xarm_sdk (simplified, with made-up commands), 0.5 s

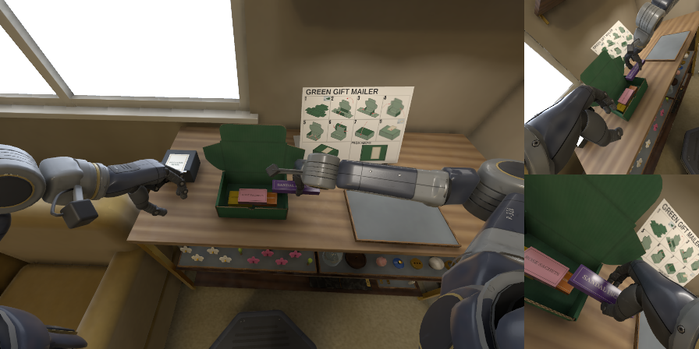R 501 -139 116, 1 1 -100, 99 -12 1, 35, tips 15 21 124, 23 70 125, 6 70 125, -10 43 56, -22 42 51. L 364 180 266, 1 -19 -98, -76 63 -13, 36, tips 16 -21 125, 24 -72 126, 6 -72 125, -10 -40 66, -21 -39 59. Base. Head -3 50. Camera 110 -4 647, 64 -3 -77, -5 -100 0
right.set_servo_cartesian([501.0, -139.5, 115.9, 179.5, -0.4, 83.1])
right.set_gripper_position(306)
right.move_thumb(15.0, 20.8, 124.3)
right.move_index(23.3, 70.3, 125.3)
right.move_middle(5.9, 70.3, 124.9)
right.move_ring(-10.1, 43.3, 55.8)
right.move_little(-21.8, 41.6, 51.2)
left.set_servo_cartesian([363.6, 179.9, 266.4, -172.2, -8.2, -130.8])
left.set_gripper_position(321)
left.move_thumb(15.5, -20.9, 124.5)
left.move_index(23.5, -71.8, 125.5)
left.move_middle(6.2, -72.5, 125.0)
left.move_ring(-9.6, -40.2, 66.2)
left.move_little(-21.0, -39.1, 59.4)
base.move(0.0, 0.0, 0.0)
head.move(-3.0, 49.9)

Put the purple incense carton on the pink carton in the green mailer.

right.set_servo_cartesian([516.4, -21.2, 112.0, 179.7, 0.1, 84.2])
right.set_gripper_position(173)
right.move_thumb(16.3, 38.1, 120.3)
right.move_index(22.4, 61.2, 123.5)
right.move_middle(5.6, 61.3, 122.2)
right.move_ring(-10.4, 42.8, 55.9)
right.move_little(-21.2, 41.1, 51.6)
left.set_servo_cartesian([363.5, 180.3, 266.2, -172.2, -8.2, -130.8])
left.set_gripper_position(324)
left.move_thumb(15.7, -20.5, 124.5)
left.move_index(23.5, -71.9, 125.5)
left.move_ring(-9.6, -40.3, 66.0)
left.move_little(-21.6, -39.1, 59.6)
